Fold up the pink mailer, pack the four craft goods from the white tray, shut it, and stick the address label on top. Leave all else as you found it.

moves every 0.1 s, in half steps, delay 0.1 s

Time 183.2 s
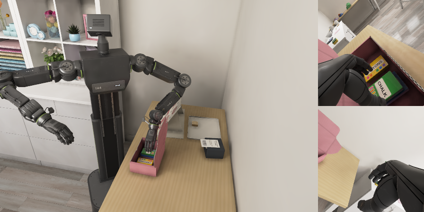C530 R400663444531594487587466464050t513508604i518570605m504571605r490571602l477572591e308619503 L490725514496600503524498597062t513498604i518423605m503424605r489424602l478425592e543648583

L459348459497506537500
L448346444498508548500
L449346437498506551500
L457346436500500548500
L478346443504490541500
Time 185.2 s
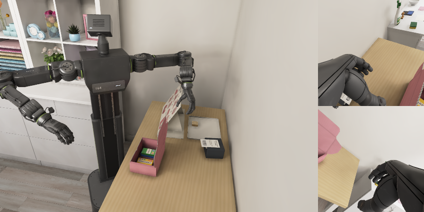C530 R400663444531594487587466464050t513508604i518570605m504571605r490571602l477572591e308619503 L540656509457589484426475563061t513498604i518424605m503424605r489424602l477425592e546616605

L657562581506416505500
L644566591506416505500e484498539
L620572602506416505500
L597578617509416505500
L568588631510416506500
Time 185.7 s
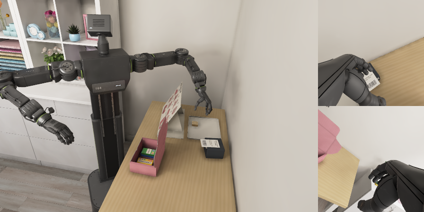C530 R400663444531594487587466464050t513508604i518570605m504571605r490571602l477572591e308619503 L569669524466587465406469513061t513498604i518424605m503423605r489424602l477425592e541614615

L545594643510416506500
L524598651512418508500
L512600657513418506500e470488543
L507600660515418508500e474492536
L504602657516418509500e483498522
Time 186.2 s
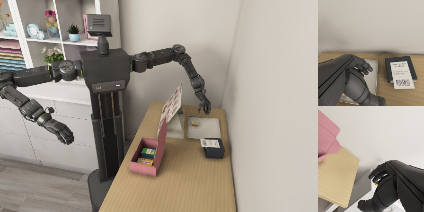C530 R400663444531594487587466464050t513508604i518570605m504571605r490571602l477572591e308619503 L577687552484589457416464459061t513498604i518424605m503423605r489424602l477425592e536612624

L503600654523422510500
L505598650532428512500
L505596643545436515500
L506594633557444520500
L508594621565452523500
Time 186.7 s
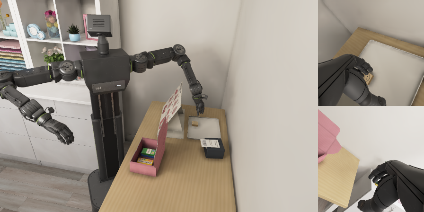C530 R400663444531594487587466464050t513508604i518570605m504571605r490571602l477572591e308620503 L579707581495595470450471418061t513498604i518424605m503423605r489424602l477425592e535612625

L509594609566460525500
L508592579552472519500
L505586549534482513500
L500562524519492506500
hold
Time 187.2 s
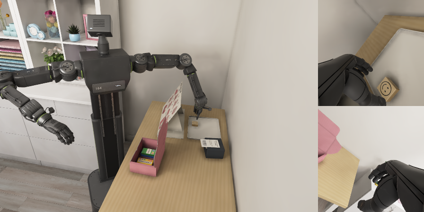C530 R400663444531594487587467464050t513508604i518570605m504571605r490571602l477572591e308619503 L580726600486599502473498404061t513498604i518424605m503423605r489424602l477425592e544621608

L496514505
hold
hold
hold
hold
hold
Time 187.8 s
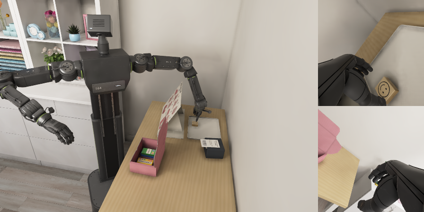C530 R400663444531594487587467464050t513508604i518570605m504571605r490571602l477572591e308619503 L580729600485599504473500404061t513498604i518424605m503423605r489424602l477425592e546624604

hold
L498498499
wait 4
L495524506500486500500t500499500r500501500
L492548509500476500500i500501500m500501500
L492560509500474500500
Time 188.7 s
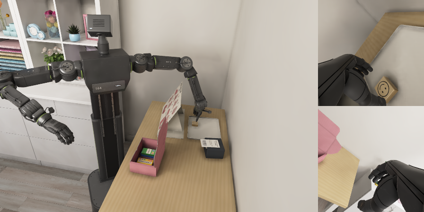C530 R400663444531594487587466464050t513508604i518570605m504571605r490571602l477572591e308619503 L580729600485599504474500403061t513497604i518424605m503423605r489424602l477425592e546625603

L493558505500480500500
L496552505e501540456
L496544502e500534460
L497530503
hold
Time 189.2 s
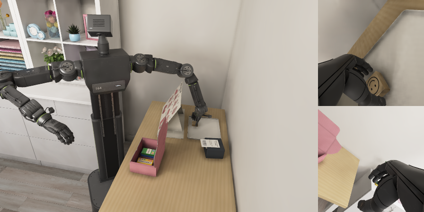C530 R400663444531594487587467464050t513508604i518570605m504571605r490571602l477572591e308619503 L579741601484599502487500401060t513497604i518425605m503424605r489424602l477425592e547633594

hold
Lt500497500i500502500m500503500r500503500l500502500
Lt500495500i500504500m500505500r500505500l500504500
Lt500495500i500504500r500505500l499503500
Lt500495500i500504500m500505500r500505500l499500499
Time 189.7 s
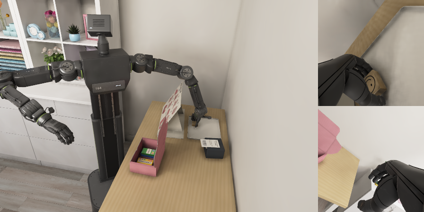C530 R400663444531594487587467464050t513508604i518570605m504571605r490571602l477572591e308619503 L579743601485599502487500401055t513495604i518427605m503427605r489427602l478429593e547635592

Lt500495500i500505500m500505500r500505500l499498498
Lt500495500i500505500m500505500r500505500
Lt500495500i500505500m500505500r500505500l499494498
Lt499500500i500505500m500505500r500505500
Li500502500m501500500r500502500
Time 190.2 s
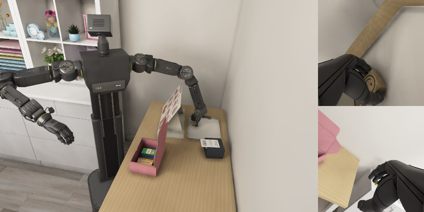C530 R400663444531594487587467464050t513508604i518570605m504571605r490571602l477572591e308619503 L579743601485599502487500401043t513489604i517433605m503433605r489434602l477429592e547635592

Lt500494500i500502500m501500500l500501500
Lt501486499i500503500m501500500
Lt501482497i500506499m500503499r500501500l500502501
Ll500502500
Li500509498m500506499r501503499
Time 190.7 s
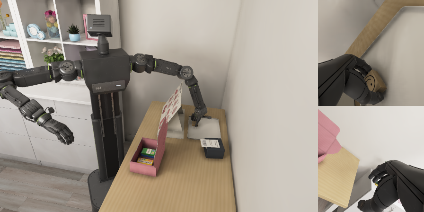C530 R400663444531594487587467464050t513508604i518570605m504571605r490571602l477572591e308619503 L579743601485599502487500401041t513487605i517434606m504434605r489434602l477427592e547635592

Li500510499l501500500
Ll500501500
Lt500484498i500509499r500502500
Ll500501500
hold
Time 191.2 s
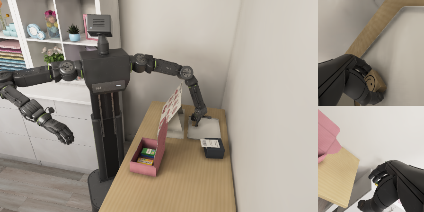C530 R400663444531594487587467464050t513508604i518570605m504571605r490571602l477572591e308619503 L579743601485599502487500401040t513488604i518435606m504435605r490435602l477429592e547635592

L499494502
L499468502
L498434499
L497398495494504498500
L496378483488510495500
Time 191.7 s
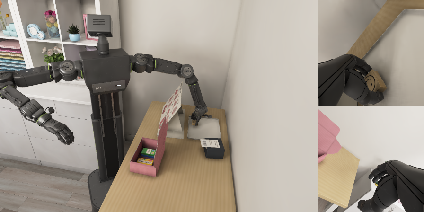C530 R400663444531594487587467464050t513508604i518570605m504571605r490571602l477572591e308619503 L579739601485599502487500401040t513488605i518435606m504435605r489435602l477429592e547632595

L493376459472524486500
L491382431456538477500
L489388406444550473500
L490390390440558471500
L490392377444564475500e447464579
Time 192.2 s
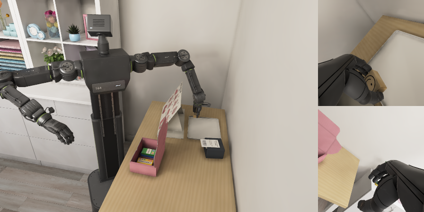C530 R400663444531594487587467464050t513508604i518570605m504571605r490571602l477572591e308619503 L578717592493599485470484406040t513487605i518435606m504435605r489435602l477429592e541616617

L493392369452570479500e460478555
L493394359462576483500e478490528
L497394351472580486500e495498506
L497394346479582490500e509506489
L498394341484584491500
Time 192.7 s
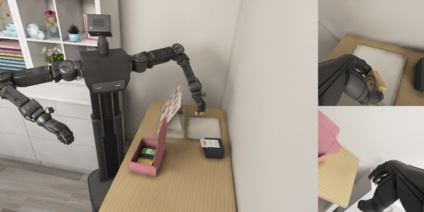C530 R400663444531594487587466464050t513508604i518570605m504571605r490571602l477572591e308619503 L577696565492591459429466438040t513487605i518435606m504435605r489435602l477429592e534611627

L492394342487584491500
L485398346487584491500
L466402356488584489500
L444408369489584491500
L416416384491584492500
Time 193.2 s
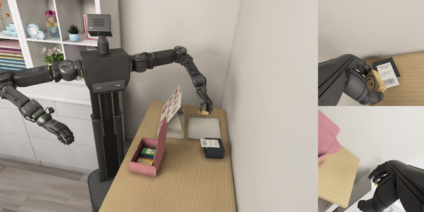C530 R400663444531594487587467464050t513508604i518570605m504571605r490571602l477572591e308619503 L575676534473588461406467490040t513487605i518435606m504435605r489435602l477429592e539613619

L390424398492584491500
L365432411494584492500
L347438422494584492500
L336442429495584493500
L329442431495584493500
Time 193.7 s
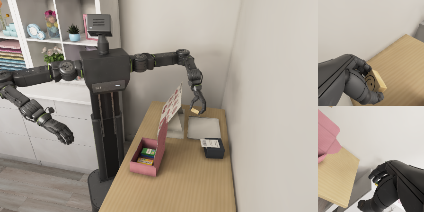C530 R400663444531594487587467464050t513508604i518570605m504571605r490571602l477572591e308619503 L553661514461589477414473544040t513487605i518435606m504435605r489435602l477429592e543615611

L327444434497584492500
L327446434497584492500
Re500502500 L328456435495582493500e523506385
L333472439491580495500e517504380
L340498446486576498500
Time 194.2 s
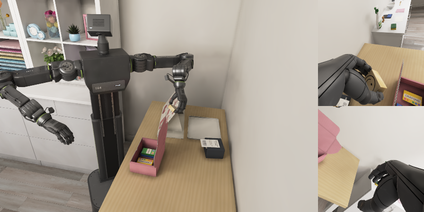C530 R400663444531594487587467464050t513508604i518570605m504571605r490571602l477572591e308619503 L520651501459591498450479584040t513487605i518435606m504435605r489435602l477429592e548617594

L347528454482572503500
L357564460476566509500
L366594468471562512500
L381620475467558514500
L395638483467552511500e485574453
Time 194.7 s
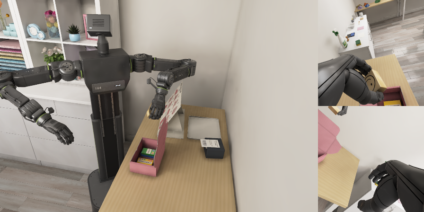C530 R400663444531594487587466464050t513508604i518570605m504571605r490571602l477572591e308619503 L491657491460591507496491599040t513487605i518435606m504435605r489435602l477429592e549621575

L419650493472544499500e485572460
L444656504475534483500
L476660519483520461500
L505662531488510441500
L531662540491500426500
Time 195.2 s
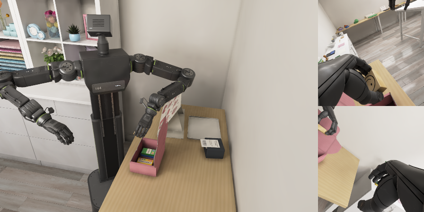C530 R400663444531594487587466464050t513508604i518570605m504571605r490571602l477572591e308619503 L476685489465594502525508597040t513487605i518435606m504435605r489435602l477429592e546635567

L545658542490494420500
L542646534493490432500e468574494
L531624525494492452500
L517584514
L508548509499498486500
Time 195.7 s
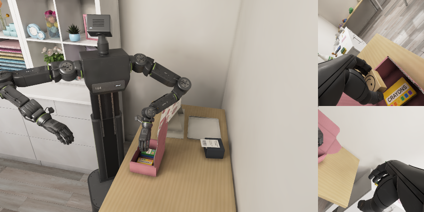C530 R400663444531594487587466464050t513508604i518570605m504571605r490571602l477572591e308619503 L484715495509599496525501597040t513488605i518435606m504435605r489435602l477429592e541649566

hold
hold
hold
hold
hold
hold
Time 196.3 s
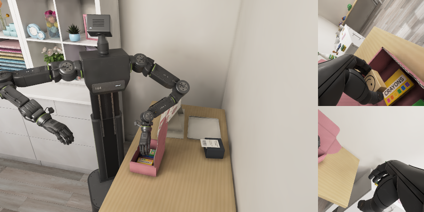C530 R400663444531594487587466464050t513508604i518570605m504571605r490571602l477572591e308619503 L485721495516599496524500597040t513488605i518435606m504435605r489435602l477429592e539652566

L502498504
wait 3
Lt499484497
hold
hold
L499532502
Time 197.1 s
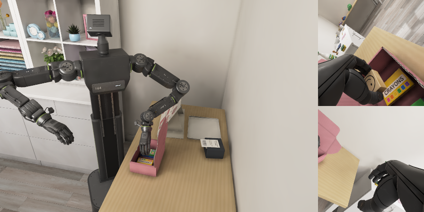C530 R400663444531594487587466464050t513508604i518570605m504571605r490571602l477572591e308619503 L485721496515599496524500597040t513488605i518435606m504435605r489435602l477429592e539652566

L498564499
L498586499
L498584499
L499572502
L500556503t500488498i500506499m500504499r500502500
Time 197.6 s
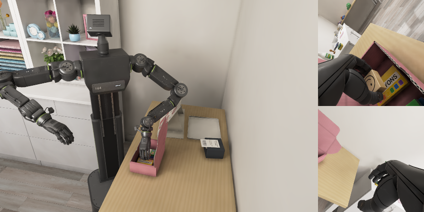C530 R400663444531594487587466464050t513508604i518570605m504571605r490571602l477572591e308619503 L485732495515599496524500597040t513488605i518435606m504435605r489435602l477429592e536657565

L500536503t500496500i500502500m500501500r500501500
Lt500501500i500499500m500499500r500499500l500499500
Lt500501500i500499500m500498500r500498500l500498500
Lt500501500i500498500m500498500r500497500l501500500
Lt500502500i500497500m500497500r500497500l500498500
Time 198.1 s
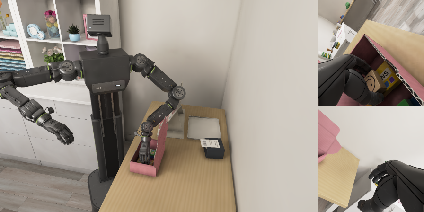C530 R399663444531594487587466464050t513508604i518570605m504571605r490571602l477572591e308619503 L485739495515599496524500597044t513490605i518434605m504433605r489433602l477427592e534661565

L502500501t500505500i500493500m500495500r500494500l500495499
Lt500506500i500491500m500494500r500494500l499494499
Li500494500r500495500l500497499
Lt500502500i500498500l500501500
hold
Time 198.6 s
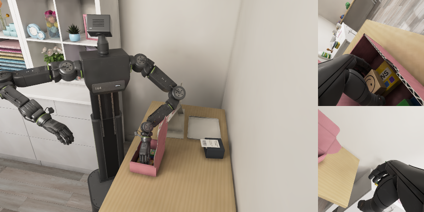C530 R400663444531594487587466464050t513508604i518570605m504571605r490571602l477572591e308619503 L485739495515599496524500597057t513495605i518425606m504427605r489426602l477423591e534661565

hold
L500482503
L500460503e515478495
L502432501
L500410500
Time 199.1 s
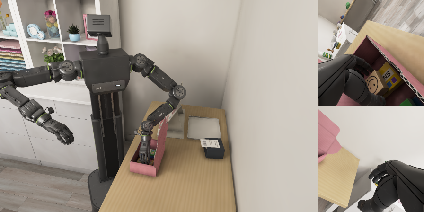C530 R400663444531594487587466464050t513508604i518570605m504571605r490571602l477572591e308619503 L485736495516599496524500597057t513496605i518425606m504426605r489426602l478427592e534660565

L501390498499502502500
L504378493497504503500
L509370481495506503500
L514366469490510505500e533430499
L517364459488514505500e530426497
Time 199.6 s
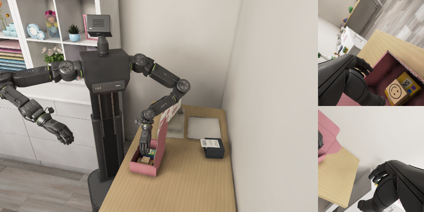C530 R400663444531594487587466464050t513508604i518570605m504571605r490571602l477572591e308619503 L486714493514599494526502596057t513496605i518425606m504426605r489426602l478427592e540651566

L520362453483516507500e528424501
L522362450483516507500
L522362450482516508500
L522362447482516508500
L522364447482516508500
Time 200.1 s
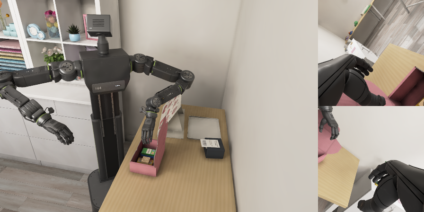C530 R400663444531594487587466464050t513508604i518570605m504571605r490571602l477572591e308619503 L490687483509598482536514592057t513496605i518425606m504426605r489426602l478427592e546636566

L522362447482516508500
L522364447482516508500
L522362447482516508500
L521370452483516507500e504450490
L515402465488512505500e501460487
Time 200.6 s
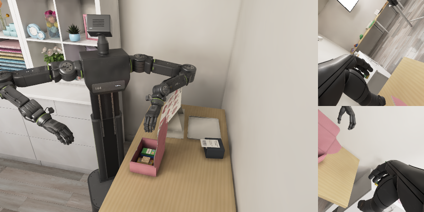C530 R400663444531594487587466464050t513508604i518570605m504571605r490571602l477572591e308619503 L494661472501596471545526586057t513496605i518425606m504426605r489426602l478427592e548625565

hold
hold
hold
hold
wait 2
B501496506
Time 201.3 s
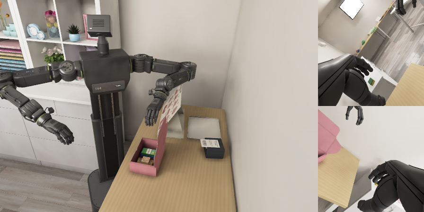C530 R400663444531594487587466464050t513508604i518570605m504571605r490571602l477572591e308619503 L495651468498594467548530583057t513496605i518425606m504426605r489426602l478427592e548620564

B502489518
B504481533
B506475546
L494498498 B508469556
B509463564
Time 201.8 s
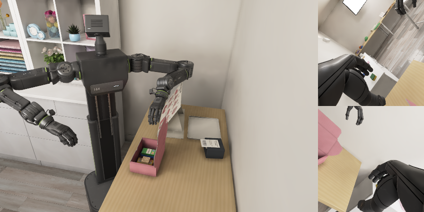C530 R406662439532594490590467472050t513508604i518570605m504571605r490571602l477572591e309619489 L499651471501594467540530586057t513496605i518425606m504426605r489426602l478427592e543620571

B510460571
B511458575
B511458576
B511458574
B510461570
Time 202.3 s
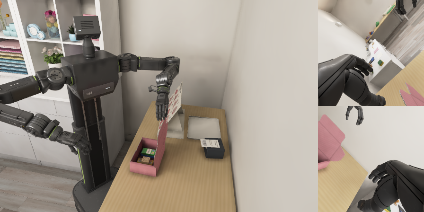C530 R425663426534594498594466497050t513508604i518570605m504571605r490571602l477572591e319619450 L507651481509594468516530594057t513496605i518425606m504426605r489426602l478427592e523620590

B509464563
B508470554
B506476543
B504483531
B502490518
